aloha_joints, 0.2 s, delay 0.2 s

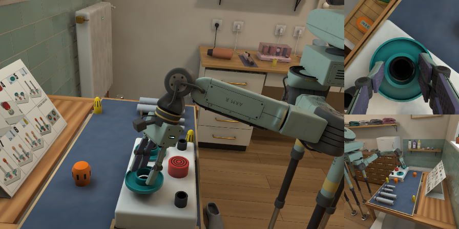R joints -82 100 79 94 95 87 -50, 728 350 137, 28 22 -93, 61 -79 0, 49. Torso joints 576. Base. Camera 671 929 603, 0 -89 -46, -100 -4 8
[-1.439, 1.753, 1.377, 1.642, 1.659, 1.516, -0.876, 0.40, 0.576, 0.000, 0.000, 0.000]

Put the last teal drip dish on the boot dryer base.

[-1.442, 1.739, 1.391, 1.654, 1.674, 1.502, -0.884, 0.36, 0.576, 0.000, 0.000, 0.000]
